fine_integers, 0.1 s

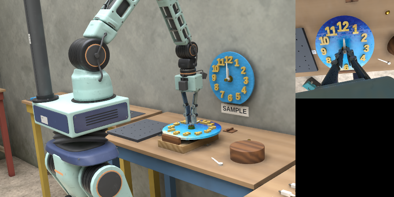R 461 -11 96, 0 0 -100, 22 -98 0, 14. Base. Camera -623 -1126 535, 60 77 -21, 77 -63 -8
46119,-1140,9635,31228,3420,40,1420,0,0,0

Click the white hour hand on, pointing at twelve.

46158,-1047,9435,31235,3419,45,12,-13,-1,-1
